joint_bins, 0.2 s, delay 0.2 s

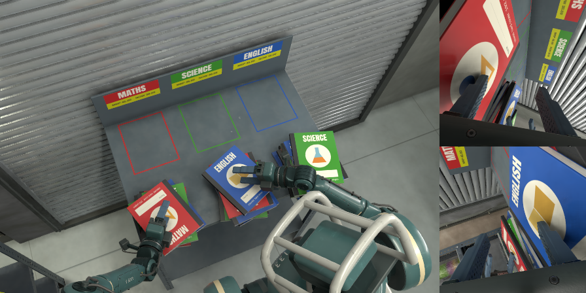R joints 17 27 -37 118 45 -45 -102, 455 3 1008, 51 76 -39, -22 -33 -92, 65. L joints -48 121 -7 126 -73 -41 68, 425 266 1008, 76 -52 -39, 32 -23 92, 65. Torso joints 485. Base. Camera -15 287 2302, 41 -18 -90, -37 -93 2

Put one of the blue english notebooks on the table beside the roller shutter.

117 137 132 142 126 129 131 152 137 127 110 139 125 119 121 153 127 128 128 128
